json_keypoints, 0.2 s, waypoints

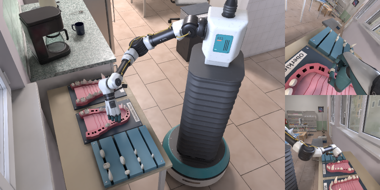R 396 -516 21, 5 2 -100, 81 58 5, 2, tips 18 34 106, 19 58 108, 7 45 65, -10 42 58, -22 41 53. Base. Camera 1284 -139 1145, -70 -18 -69, -24 97 0
{"arm": {"points": [390.1, -519.1, 140.8, 386.9, -522.7, 20.4, 404.8, -509.8, 21.5], "thumb": [17.5, 34.0, 106.0], "index": [18.7, 57.6, 107.8], "middle": [6.6, 44.5, 65.2], "ring": [-9.8, 41.9, 57.9], "little": [-21.9, 41.0, 52.9]}, "base": [0.0, 0.0, 0.000]}

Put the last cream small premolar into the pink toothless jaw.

{"arm": {"points": [390.1, -519.3, 135.0, 387.8, -522.3, 14.7, 404.0, -510.7, 15.7], "thumb": [17.5, 36.6, 104.2], "index": [18.5, 54.1, 105.9], "middle": [6.6, 44.6, 65.3], "ring": [-9.9, 41.1, 58.5], "little": [-21.6, 41.1, 53.1]}}
